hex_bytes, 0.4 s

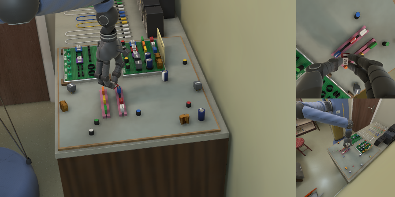R -164 1029 1523, -2 100 -3, -58 -3 -81, 12, tips 0 -18 176, 15 15 178, -15 16 178. Base. Camera 1112, -2 59 81, 100 3 0

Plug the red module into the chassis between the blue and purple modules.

2F25C37EF7CE7EEB88FF6800800800800800800800800800800800800
